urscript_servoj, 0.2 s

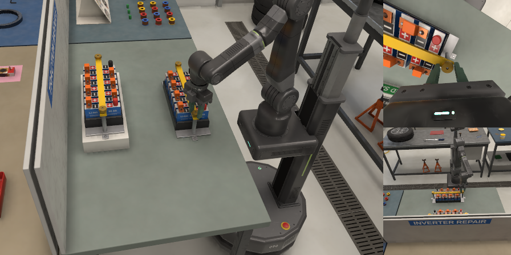R joints -19 17 100 0 63 169, 438 62 113, 0 0 -100, -50 87 0, 36. Torso joints 407. Base. Camera 765 1121 1067, -21 -70 -68, -97 21 8
servoj([-0.3311, 0.2979, 1.7470, 0.0024, 1.0912, 2.9467])
rq_move(173)
set_torso([0.407])
set_base([0.000, 0.000, 0.0000])

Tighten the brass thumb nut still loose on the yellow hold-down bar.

servoj([-0.3307, 0.2977, 1.7458, 0.0030, 1.0941, 2.9417])
rq_move(154)
set_base([0.000, 0.000, 0.0002])
